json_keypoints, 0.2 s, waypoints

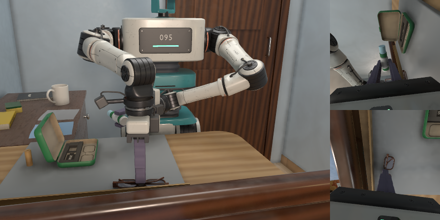R 634 -126 39, 0 0 -100, -99 11 0, 0. L 430 -177 123, 70 -71 0, 0 0 -100, 26. Base. Camera 1250 -148 401, -95 12 -29, 13 99 0
{"right": {"points": [633.3, -125.7, 159.0, 643.7, -127.3, 39.1, 623.8, -125.2, 39.0]}, "left": {"points": [346.1, -91.2, 123.4, 430.2, -176.7, 100.5, 430.4, -176.5, 146.4]}, "base": [0.0, 0.0, 0.000]}

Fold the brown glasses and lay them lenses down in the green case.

{"right": {"points": [633.0, -124.8, 163.7, 643.6, -126.3, 43.8, 623.3, -124.1, 43.7]}, "left": {"points": [346.5, -91.1, 123.2, 430.7, -176.6, 102.3, 430.9, -176.4, 144.2]}, "base": [0.0, 0.0, 0.001]}
